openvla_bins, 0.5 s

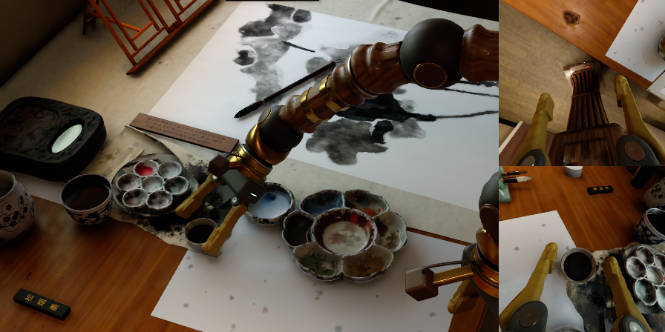R -81 99 1344, -63 76 18, -50 -57 65, 78. L 251 186 867, 7 72 69, -33 -63 70, 100. Camera 1038, -6 -72 -69

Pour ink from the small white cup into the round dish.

128 130 129 127 128 127 112 128 128 128 128 128 128 255
